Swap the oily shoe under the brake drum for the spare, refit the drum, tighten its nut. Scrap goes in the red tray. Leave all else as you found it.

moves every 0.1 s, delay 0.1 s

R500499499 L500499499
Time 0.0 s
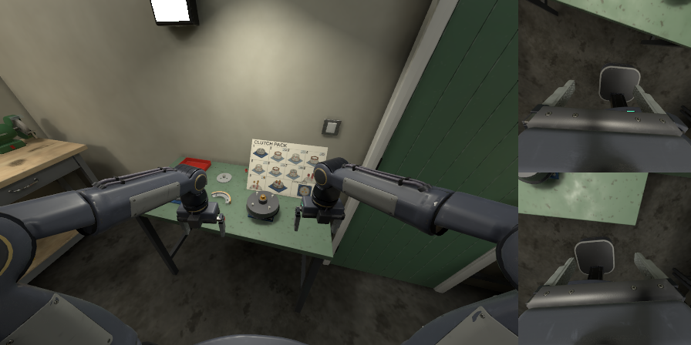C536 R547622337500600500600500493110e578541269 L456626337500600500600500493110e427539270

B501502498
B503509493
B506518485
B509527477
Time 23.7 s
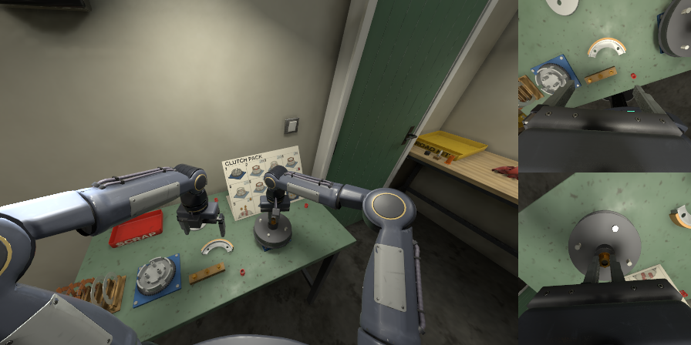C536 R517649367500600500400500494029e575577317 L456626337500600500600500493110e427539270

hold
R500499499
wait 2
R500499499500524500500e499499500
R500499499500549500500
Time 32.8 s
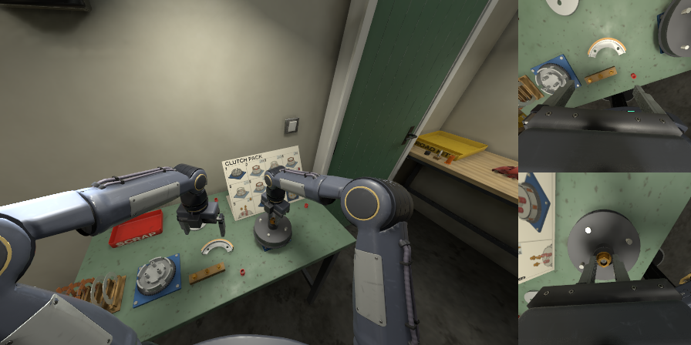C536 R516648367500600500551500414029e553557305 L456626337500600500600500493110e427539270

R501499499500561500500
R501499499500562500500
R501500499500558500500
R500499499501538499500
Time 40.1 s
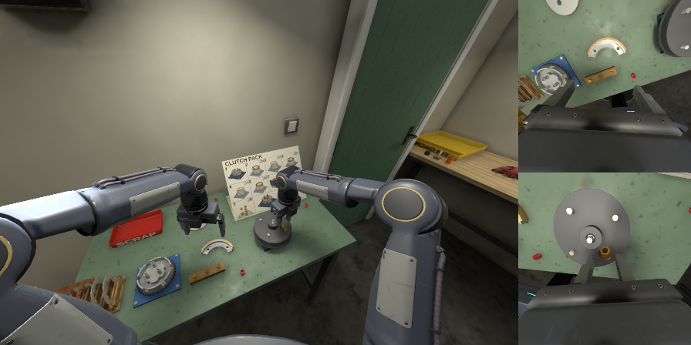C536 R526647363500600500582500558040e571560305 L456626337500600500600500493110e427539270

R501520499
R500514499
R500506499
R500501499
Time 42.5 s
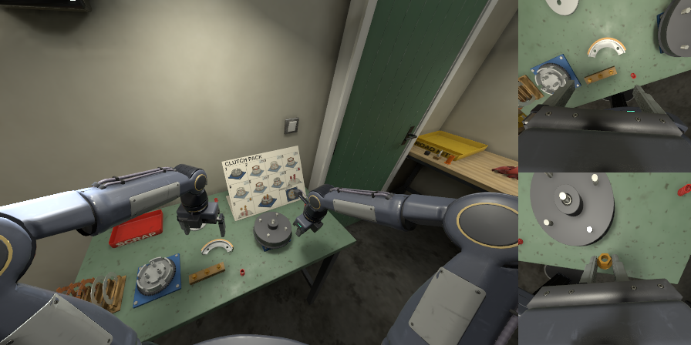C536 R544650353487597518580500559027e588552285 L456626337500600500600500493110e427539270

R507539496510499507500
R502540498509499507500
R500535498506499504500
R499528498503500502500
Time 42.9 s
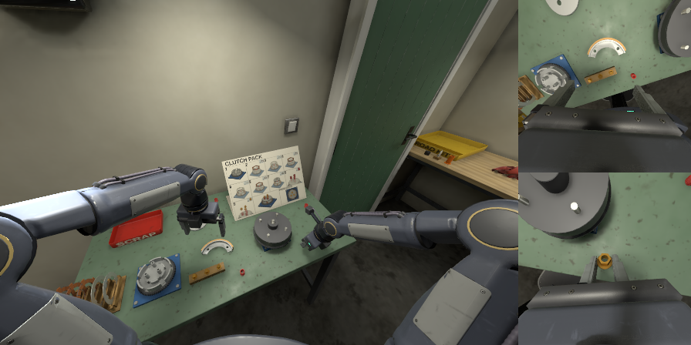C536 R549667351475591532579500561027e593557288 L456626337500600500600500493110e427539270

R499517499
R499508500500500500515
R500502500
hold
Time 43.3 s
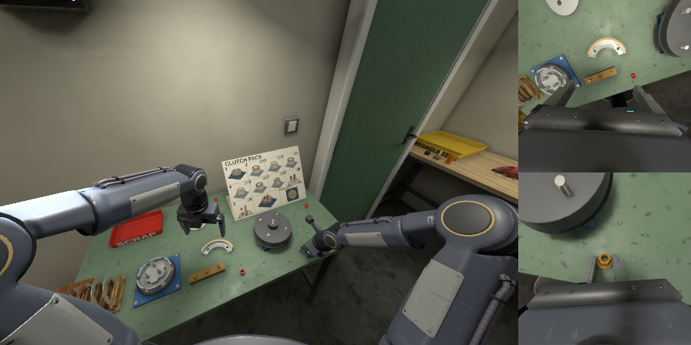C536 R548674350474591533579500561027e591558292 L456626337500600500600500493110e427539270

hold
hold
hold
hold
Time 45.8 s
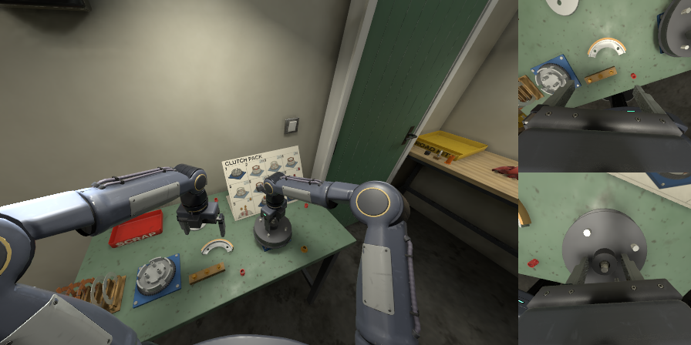C536 R516656367500600500570500571060e565568313 L456626337500600500600500493110e427539269

hold
R501499499500500500460
R500500499500500500460
R500500499500500500460
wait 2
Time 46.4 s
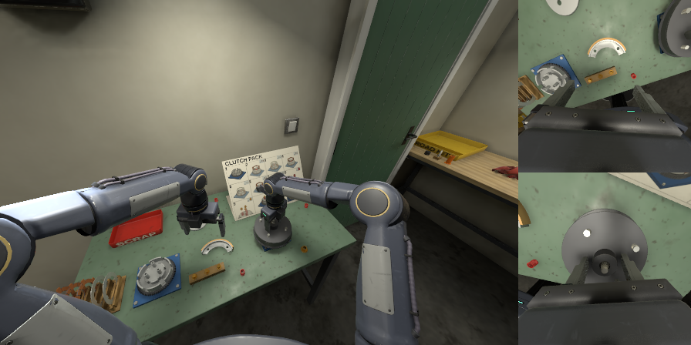C536 R516656367500600500570500571056e565568314 L456626337500600500600500493110e427539269

R501499499500500500460
R501499499500500500490
R501499499500500500490
R501499499500500500490
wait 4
R501487499
R501476499
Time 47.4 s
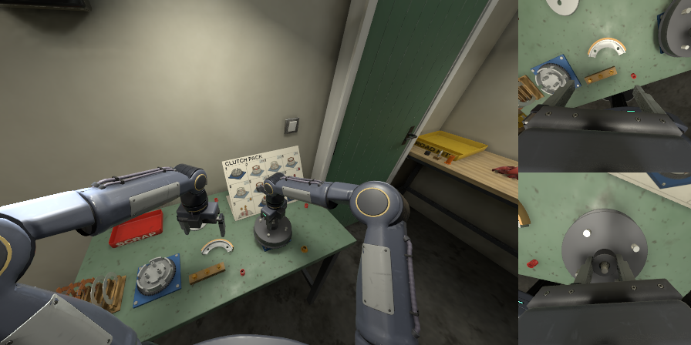C536 R516656367500600500570500571040e565568314 L456626337500600500600500493110e427539269

R500464499
R502458499e504488490
R510451501e508488489
R522452504
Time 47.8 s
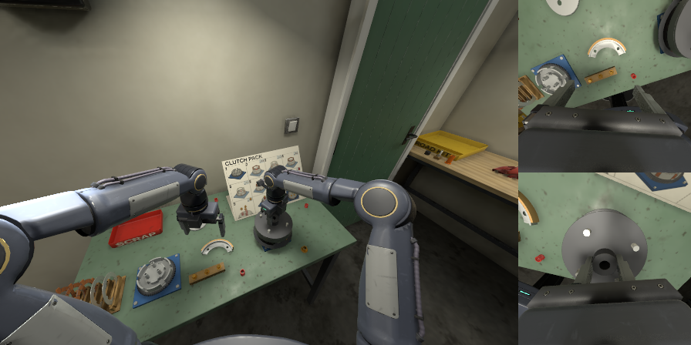C536 R517644367500600499570500571040e567564309 L456626337500600500600500493110e427539269

R537467507
R548485508
R554495509
R554497510
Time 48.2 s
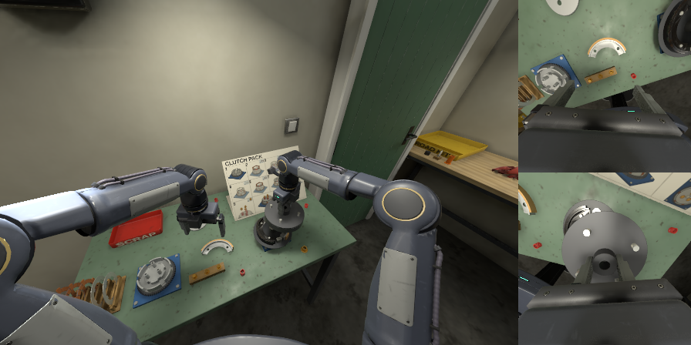C536 R530635369500600499570500571040e573561306 L456626337500600500600500493110e427539269

R553497509
R554497509
R551500508
R550505508
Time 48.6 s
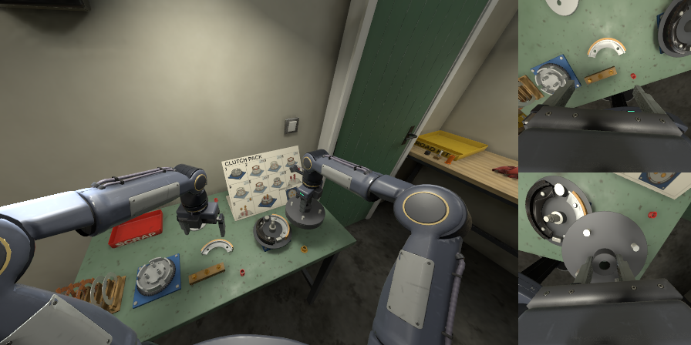C536 R552636373500600499570500571040e582562302 L456626337500600500600500493110e427539269

R539520506
R527534504e515518508
R512545501
R503546500
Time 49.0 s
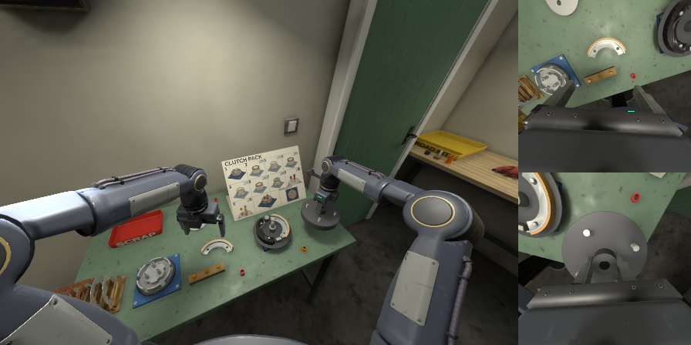C536 R569645377500600500570500571040e589567303 L456626337500600500600500493110e427539269

R498539498
R498530498
R499517498
R499506499
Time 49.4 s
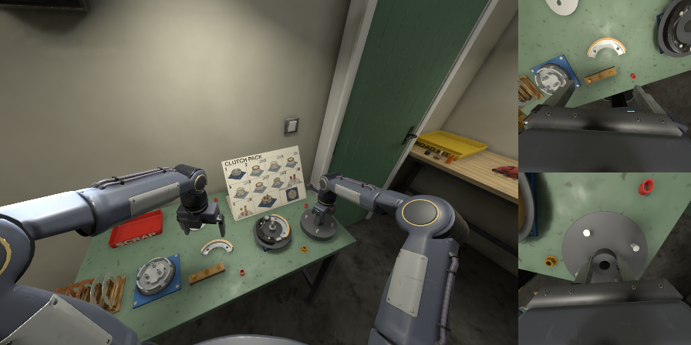C536 R570664377500600500570500571040e591574307 L456626337500600500600500493110e427539269

R499498499
hold
hold
L512504505
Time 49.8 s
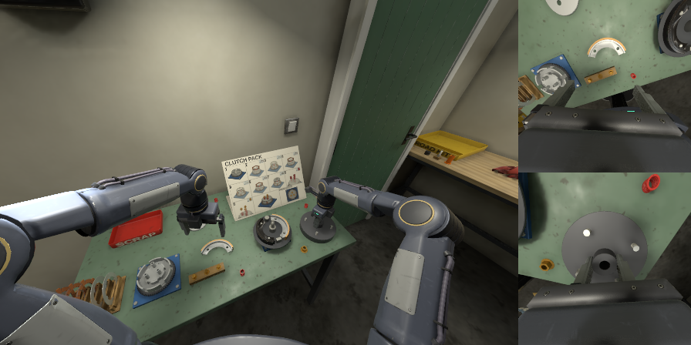C536 R570667377500600500570500571040e591575308 L456626337500600500600500493110e427539269

L525508512500499500460
L536512517500496500460
L540513519501492500460
L543514520501487500460
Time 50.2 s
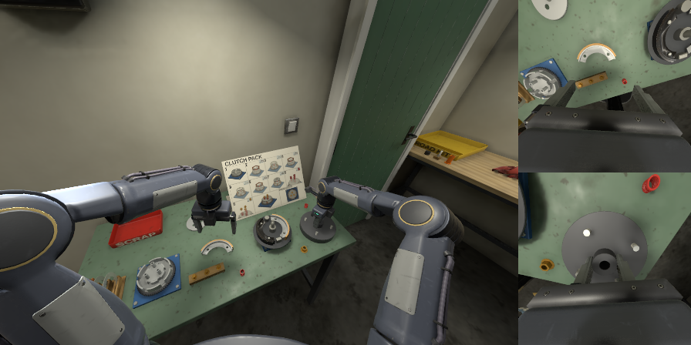C536 R570667377500600500570500571040e591575308 L467630342500600499600500497101e431540277

L542514521500485500460
L543515521500483499463
L543515521501483499500
L543514521501483500500
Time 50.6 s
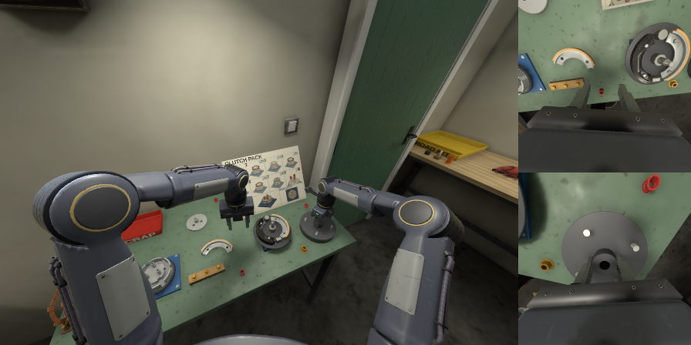C536 R570667377500600500570500571040e591575308 L484637351500600499598500519045e442544291

L541514520501484500500
L536512517501488500500
L528509513501493499500
L516505507
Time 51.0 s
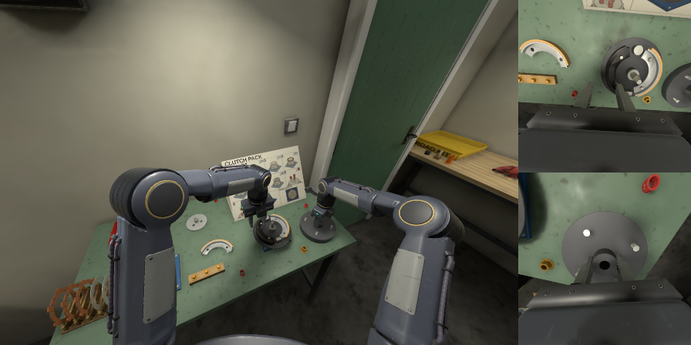C536 R570667377500600500570500571040e590575308 L501642359499600500592501538042e455549302

hold
hold
L498499499500500500500
hold
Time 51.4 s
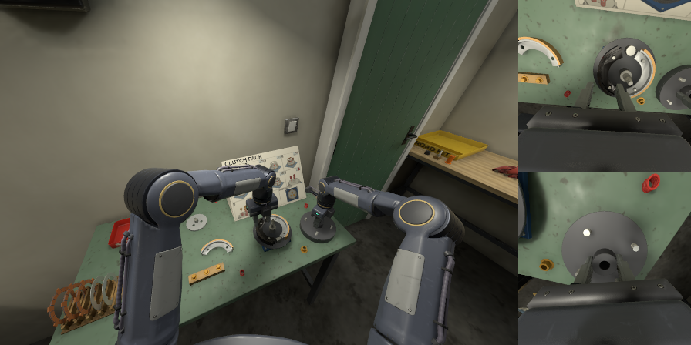C536 R570667377500600500570500571040e590575308 L503643360500600500592500539042e459551304

hold
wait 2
L498498498
L497498498
hold
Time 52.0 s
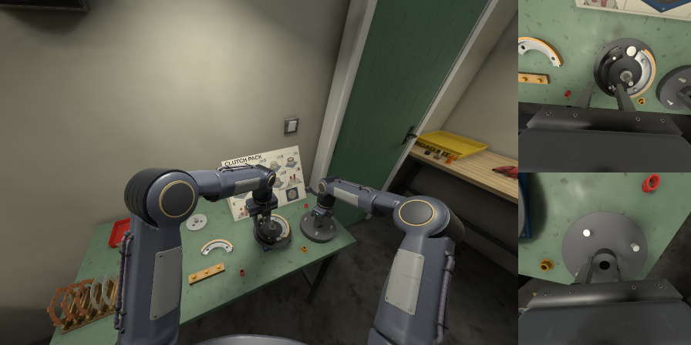C536 R570667377500600500570500571040e590575308 L503643360500600500592500539042e459551304

hold
hold
L498511499
L497524500
L497536500500501500500
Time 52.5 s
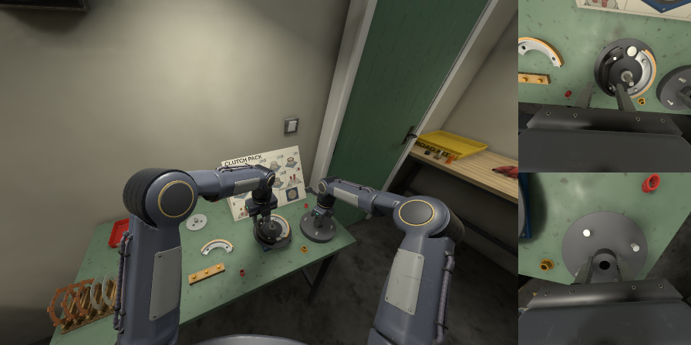C536 R570667377500600500570500571040e590575308 L503646360500600500592500539042e459553306

L498538500
L499535499
L499527499
L499517499
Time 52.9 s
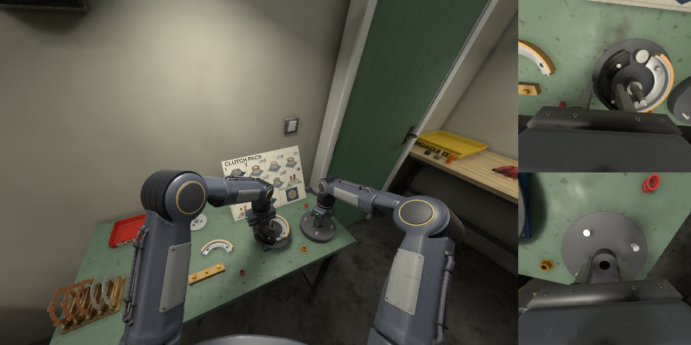C536 R570667377500600500570500571040e590575308 L502659361499600500592501539042e461556310

L499507499
hold
hold
L499499499500500500460
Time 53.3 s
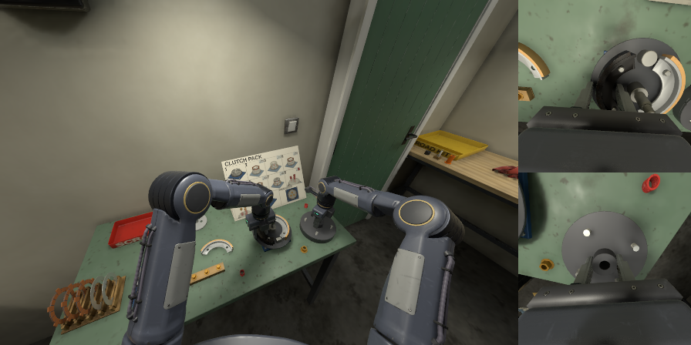C536 R570667377500600500570500571040e590575308 L502664361499600500592501539042e463558311

L499499499500500500460
L499499499500500500460
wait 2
L499499499500500500468
hold
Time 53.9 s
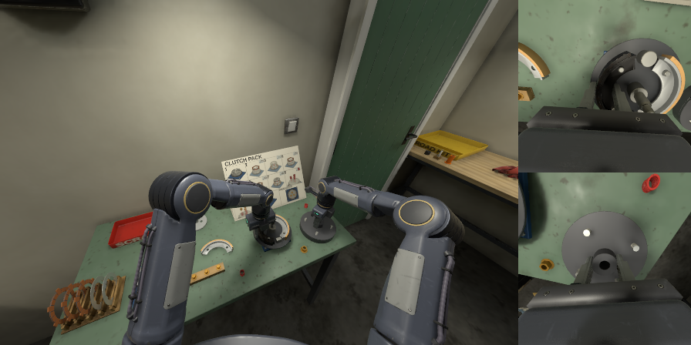C536 R570667377500600500570500571040e590575308 L502664361499600500592501539030e463558312

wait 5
L499489499
L499477499
L499463499
L496457498500501499500
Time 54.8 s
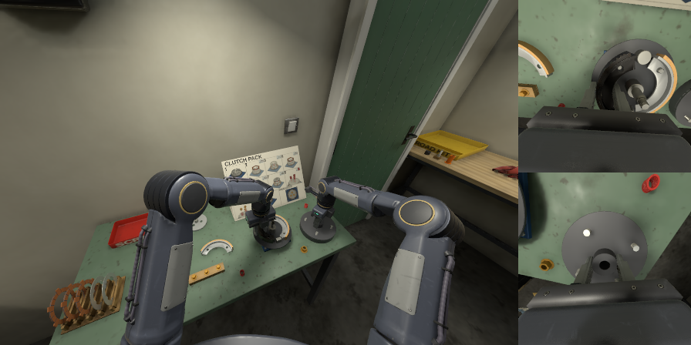C536 R570667377500600500570500571040e590575308 L502658361499600500592501539030e462557310

L482457500500503499500
L465464502500506500500
L450479504500510500500
L442491504500514500500
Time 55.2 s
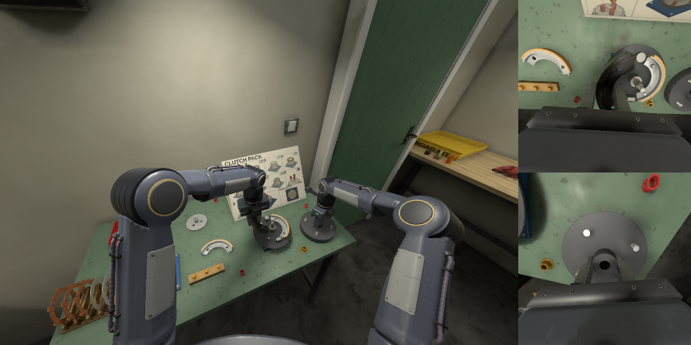C536 R570667377500600500570500571040e590575308 L493643362500600500595500533030e454551304

L440499504500516500500
L440499504500517501500
L440499504500518501500
L441499504500518500500
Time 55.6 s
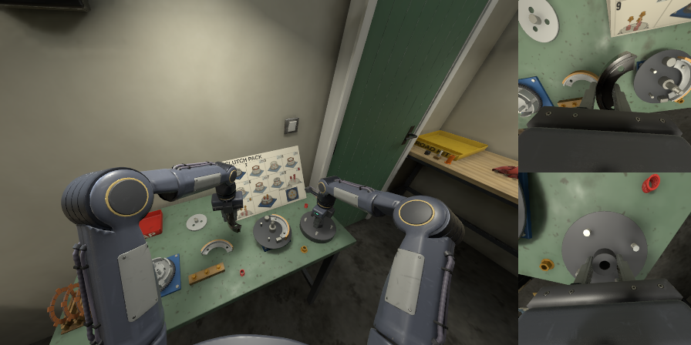C536 R570667377500600500570500571040e591575308 L469642364500600500599500511030e441549300

L440499504501519500500
L440499505501519500500
L441499504500519500500
L441499504500518500500
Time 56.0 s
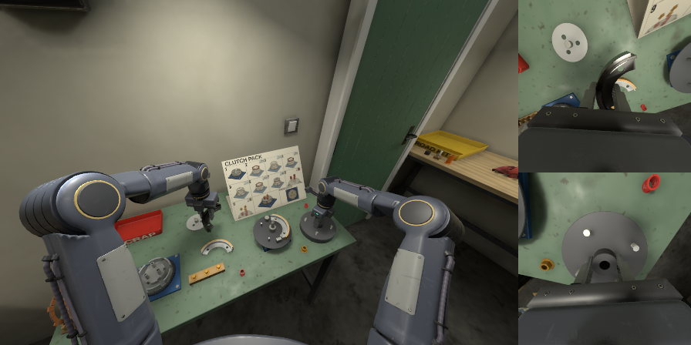C536 R570667377500600500570500571040e591575308 L445642366500600500599500484030e430549296

L440499504500518501500
L440499504500518501500
L441499504500519500500
L442499504501519500500
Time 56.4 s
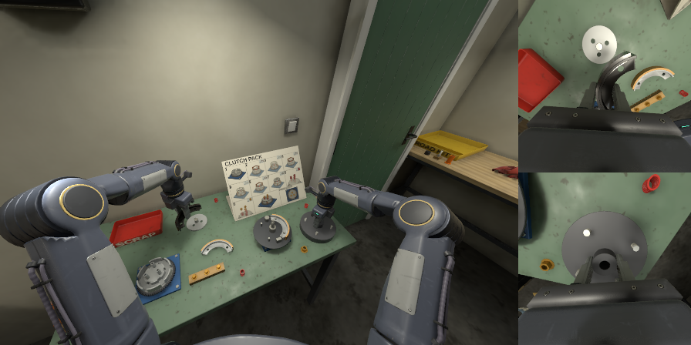C536 R570667377500600500570500571040e591575308 L421642368500600500591500460030e422552296

L440499505501519500500
L441499504500518500500
L442499504500518501500e478521508
L442499504500518501500
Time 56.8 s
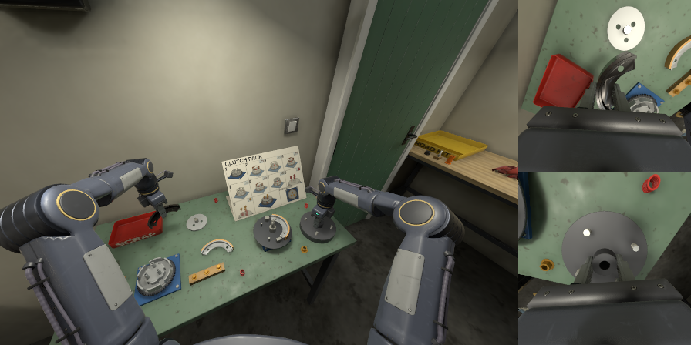C536 R570667377500600500570500571040e591575308 L396642370501600500578499437030e413557297

L442499504501518500500
L441500504501518500500
L444507504501515500500
L452517503500511501500
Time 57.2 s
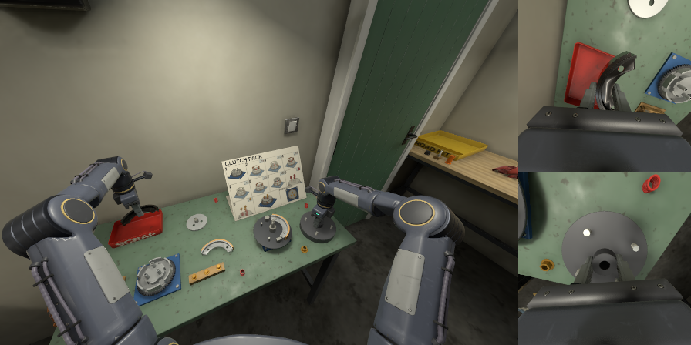C536 R570667377500600500570500571040e591575308 L372642373501600500559500420030e404567301

L470528502500506501500
L487534500500503501500
L499523499
L501508498
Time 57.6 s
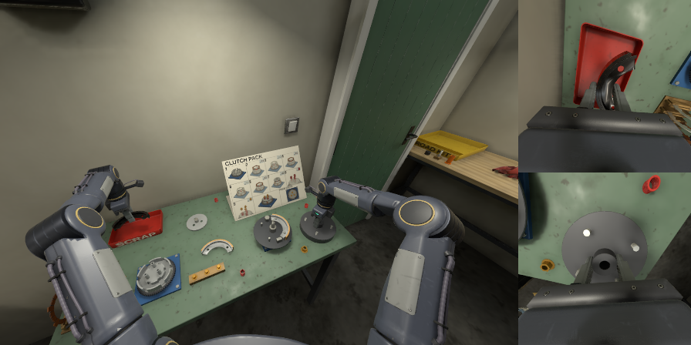C536 R570667377500600500570500571040e591575308 L361654374500600500553499415030e399580306

hold
hold
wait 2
L502499499
L503498499
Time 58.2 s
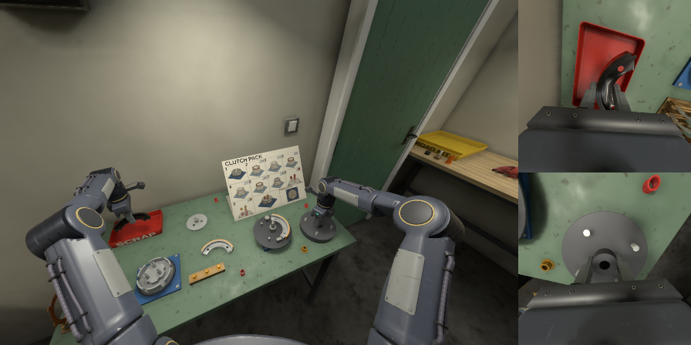C536 R570667377500600500570500571040e591575308 L361655374500600500553500415030e399580306

L502498499
hold
hold
L501510498
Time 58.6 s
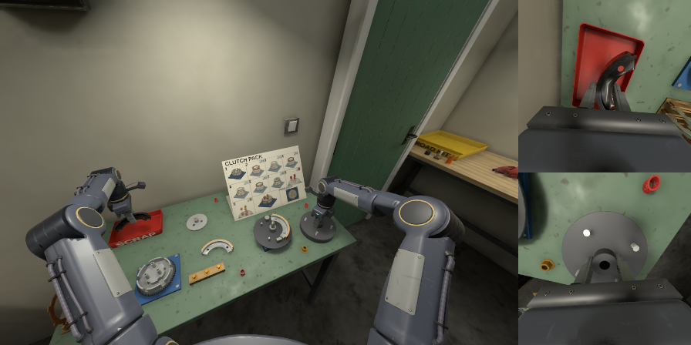C536 R570667377500600500570500571040e591575308 L362655374500600500553500415030e399580306

L501521498500501500500
L500531498
L500533499
L501528499
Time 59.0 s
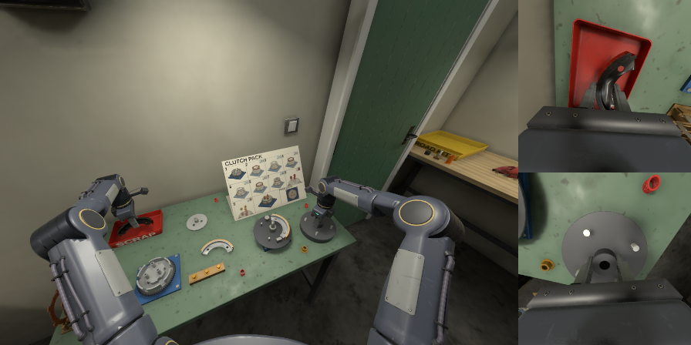C536 R570667377500600500570500571040e591575308 L362666374500600500552500415030e397584307

L501521499
L500511499
L500507498501500500511
L500502498
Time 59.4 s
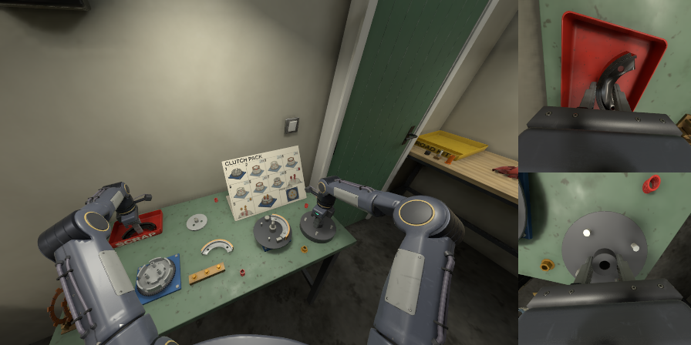C536 R570667376500600500570500571040e591575308 L362673374500600500552500415030e396587308

hold
hold
hold
hold
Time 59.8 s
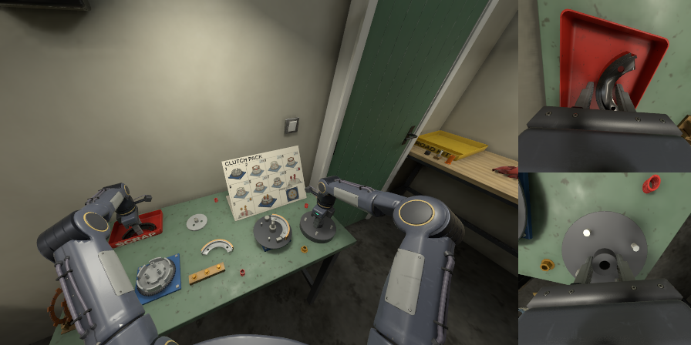C536 R570667377500600500570500571040e591575308 L362673374500600500552500415041e396587308

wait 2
L501483499
L501466499
L501450499
L502446498500501500500
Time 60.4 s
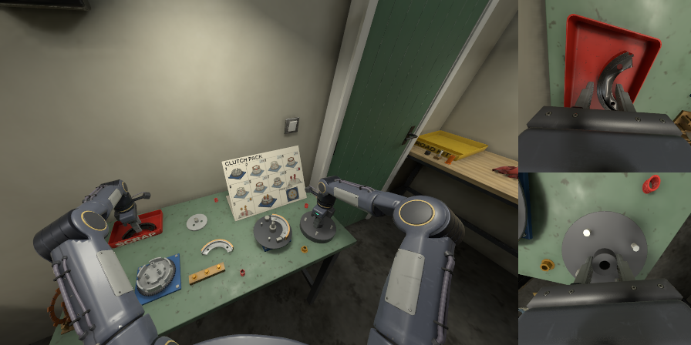C536 R570667377500600500570500571040e591575308 L362667374500600501552500415041e397584307

L511444497500503500500
L523452494500505500500
L539467491500506500500
L550485488499507500500
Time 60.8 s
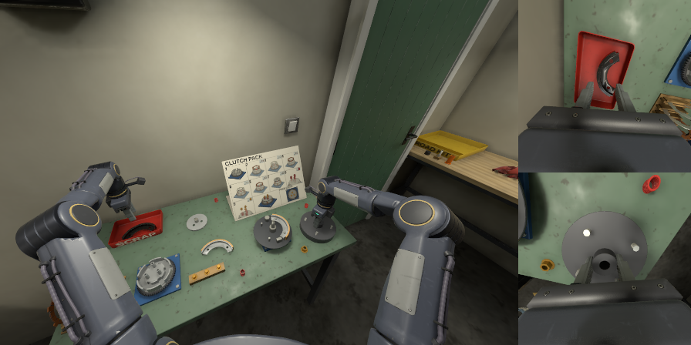C536 R570667377500600500570500571040e591575308 L368644373500600501548501412041e403569301

L559495487499507500500
L558498487500507500500
L558499487500507499500
L558499487500507499500
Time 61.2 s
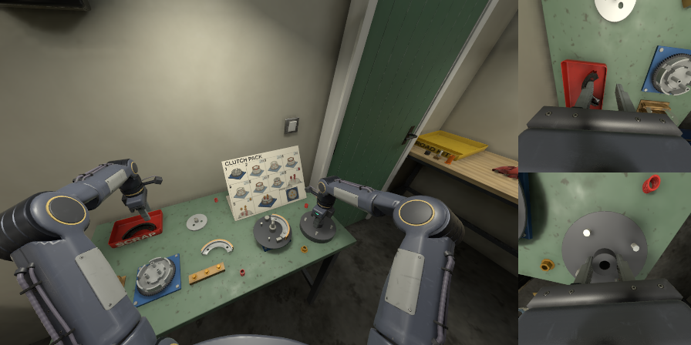C536 R570667377500600500570500571040e591575308 L388642368499600500540500408041e408560295

L558499487500507499500
L558499487500506500500
L559499486500506500500
L558499487500507500500
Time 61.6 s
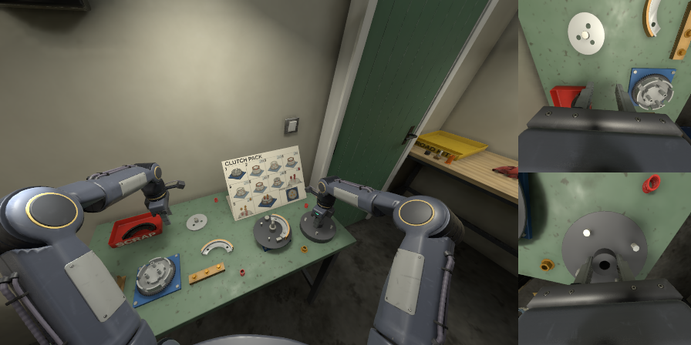C536 R570667377500600500570500571040e591575308 L412642364500600500531500405041e414553291

L558499487500507499500
L556499487500507499500e509497502
L557500487500507500500
L555503487500507500500
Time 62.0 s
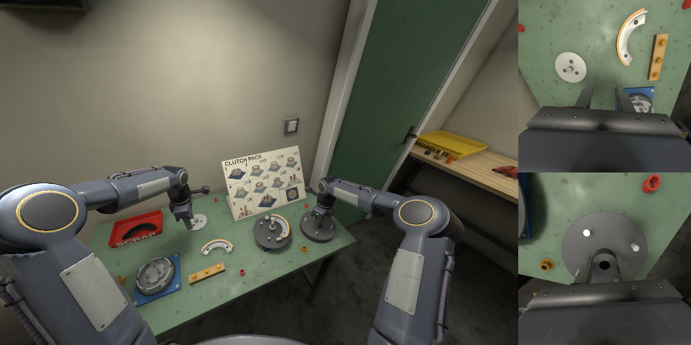C536 R570666377500600500570500571040e591575308 L436642359500600500522500402041e419549289

L548517489500506499500
L537532491499504499500
L521542495
L507539497500501500500
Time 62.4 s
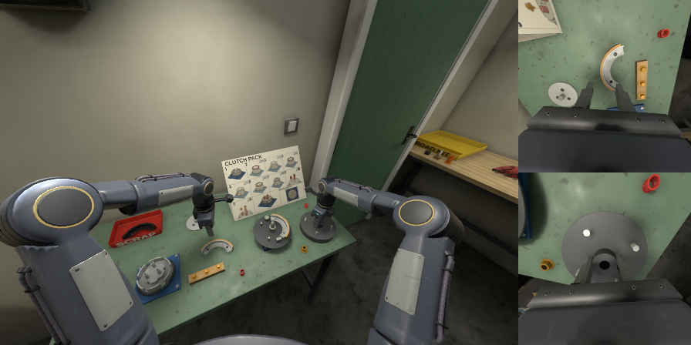C536 R570666377500600500570500571040e591575308 L457651354500600500513500401041e425551297

L500524498
hold
hold
hold
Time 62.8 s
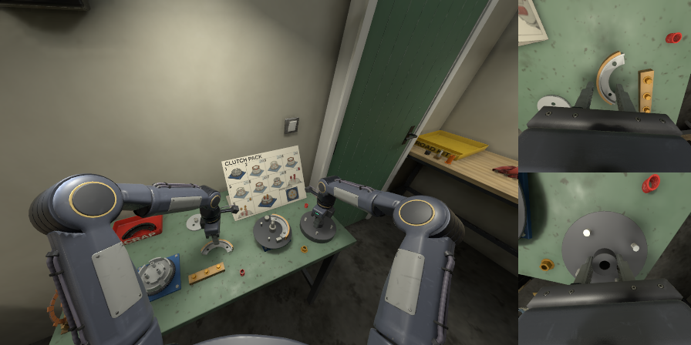C536 R570666377500600500570500571040e591575308 L458660354500600500513500401041e425553300

hold
hold
L498500500
hold
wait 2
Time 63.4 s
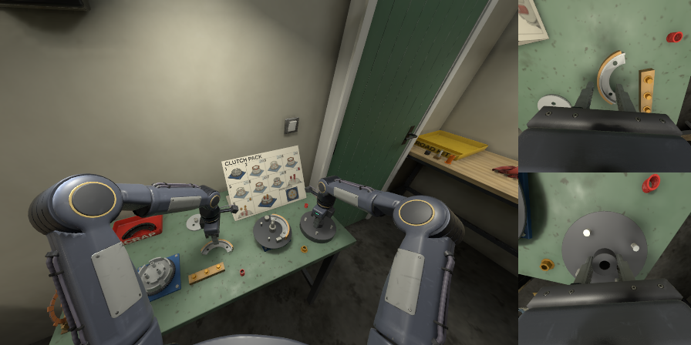C536 R570666377500600500570500571040e591575308 L457660354500600500513500401041e425553300

L498513500
L497527500500501500500
L498533499
L499529499
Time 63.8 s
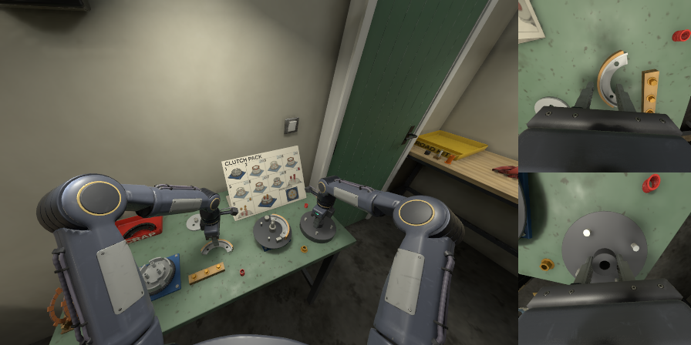C536 R570666377500600500570500571040e591575308 L457665355500600500512500401041e425556303

L499519499
L499509499
hold
hold
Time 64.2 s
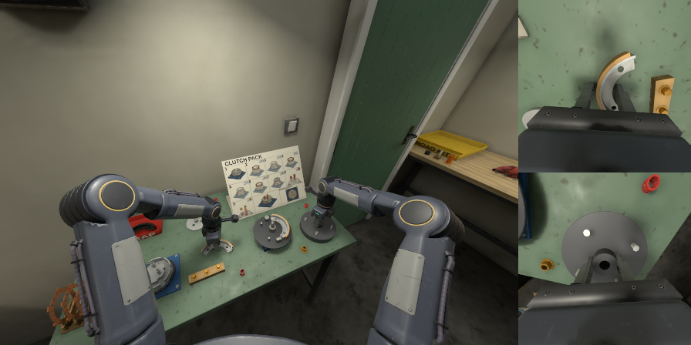C536 R570666377500600500570500571040e591575308 L456674355500600500512500401041e426560308

L500499499501500500460
hold
hold
hold
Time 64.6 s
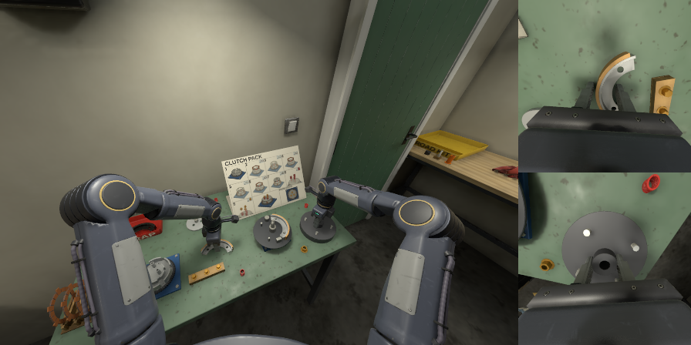C536 R570666377500600500570500571040e591575308 L456674355500600500512500401041e426559308

hold
hold
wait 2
L499487499
L499474499
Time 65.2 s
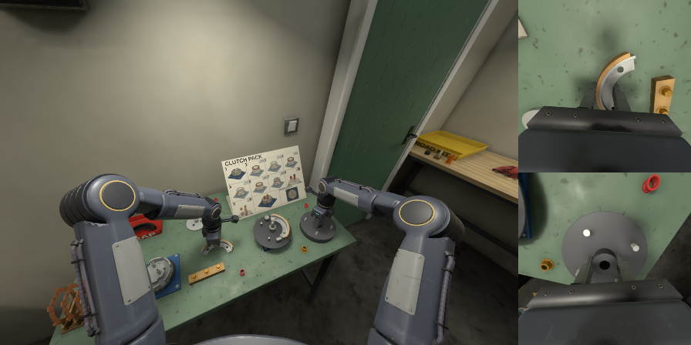C536 R570666377500600500570500571040e591575308 L456674355500600500512500401030e426559308

L500459499500497500500
L501451499500491500500
L503447499500477500500
L507449500500462500500
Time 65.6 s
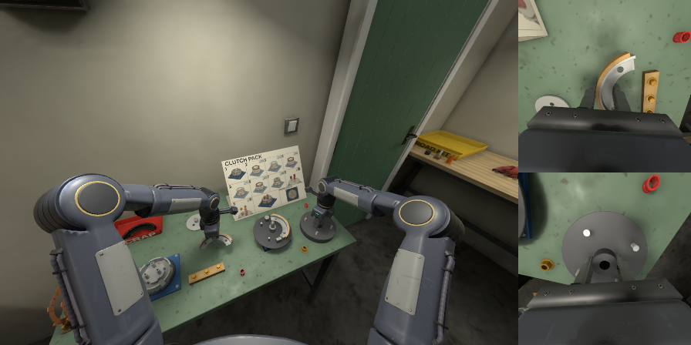C536 R570666377500600500570500571040e591575308 L456660355500600501517501401030e425553300

L521460502499453500500
L535473504499451499500
L545486505500450500500
L549494506500450500500
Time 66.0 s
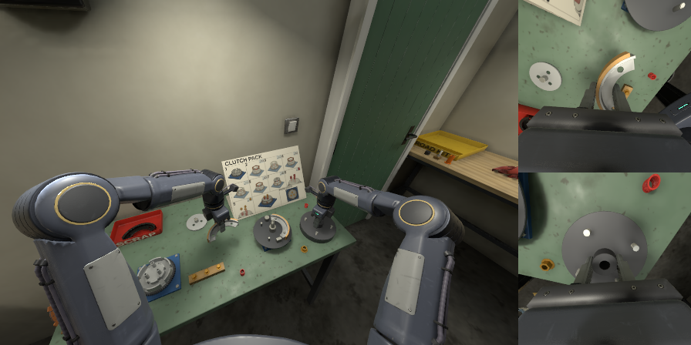C536 R570666377500600500570500571040e591575308 L465643356500600500570500429030e431548295

L550499506500451500500
L551499506500449500500
L551499506501450500500
L550502506501454499500
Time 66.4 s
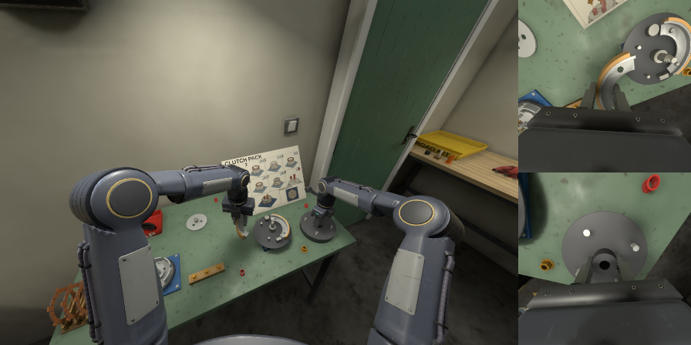C536 R570666377500600500570500571040e590575308 L485642359499600500600501491030e445548300

L538516504501469499500e530512516
L523530502500484500500
L510534501500494500500
L503528500
